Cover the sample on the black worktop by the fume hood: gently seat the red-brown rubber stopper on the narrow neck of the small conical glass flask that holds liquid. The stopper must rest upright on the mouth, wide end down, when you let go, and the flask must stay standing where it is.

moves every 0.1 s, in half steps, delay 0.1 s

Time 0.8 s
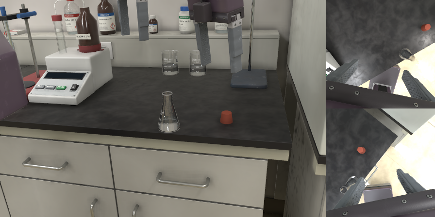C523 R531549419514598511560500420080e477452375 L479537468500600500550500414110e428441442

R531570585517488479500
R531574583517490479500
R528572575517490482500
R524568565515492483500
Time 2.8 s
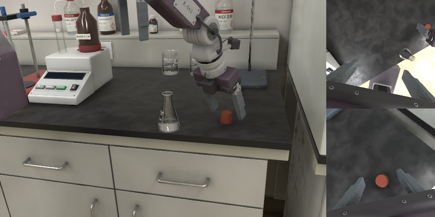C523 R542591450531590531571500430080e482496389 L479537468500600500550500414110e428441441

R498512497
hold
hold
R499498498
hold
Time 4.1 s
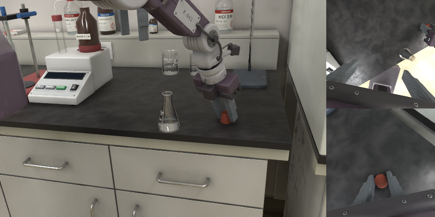C523 R542594450531590531571500430030e482500389 L479537468500600500550500414110e428441441

R494446499
R491420497
R482404495500498500500
R467396493500496500500
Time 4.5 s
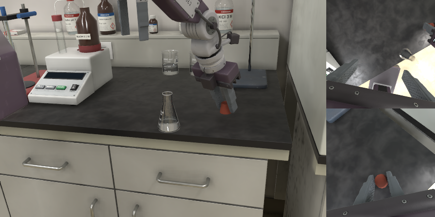C523 R541584450531590532571500430030e482489390 L479537468500600500550500414110e428441441

R450398490498494501500
R432410488498492501500
R413426486498490501500
R400446483498486501500
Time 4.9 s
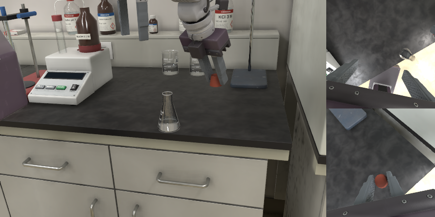C523 R532564449530589533574500433030e476466387 L479537468500600500550500414110e428441441

R394462482498484501500
R398478484499484503500
R409488486499486503500
R430492489498488501500
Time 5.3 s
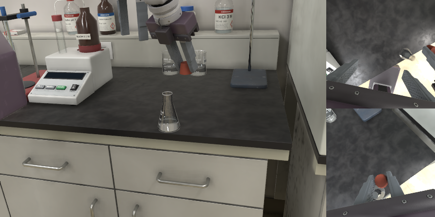C523 R511555445527589536580500440030e465450384 L478537468500600500550500414110e428441442

R450494493498492501500
R471498496
hold
hold
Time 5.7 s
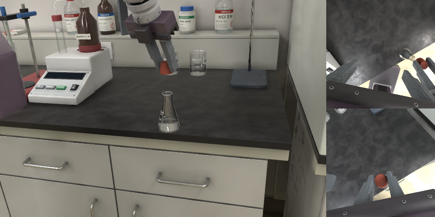C523 R501554444525590537584500445030e461445383 L479537468500600500550500414110e428441442

hold
R499498498
hold
R498496497
hold
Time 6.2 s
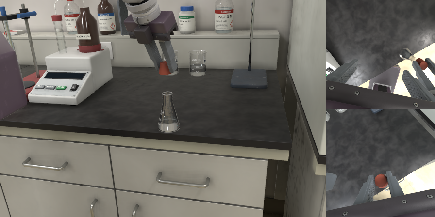C523 R501554444524590537584500445030e461445383 L479537468500600500550500414110e428441442

hold
R499502498
R500518500
R500536500
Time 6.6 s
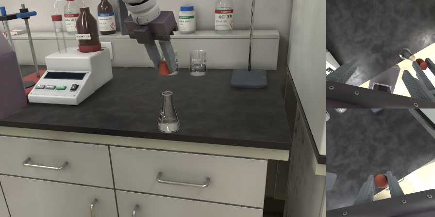C523 R501555444524590537584500445030e460445383 L479537468500600500550500414110e428441442

R500544500
R500542500
R499536498
R498530497
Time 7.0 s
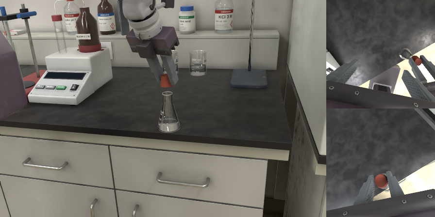C523 R501564444524590537584500445030e463451386 L479537468500600500550500414110e428441442

R499520498
R499512498
hold
hold
